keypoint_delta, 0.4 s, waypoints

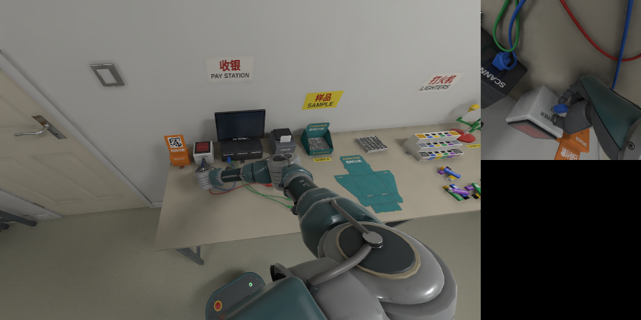R -192 677 533, -35 8 93, 1 100 -8, 11, tips 15 30 124, 14 68 126, 6 44 75, -10 40 67, -22 39 60. Base. Head -27 51. Camera 1541, 0 78 63, 100 0 0

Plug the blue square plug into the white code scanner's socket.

R503500487501504501501495501t500499500i501496500m500499499r500500499l500500499 B500500499 E501500
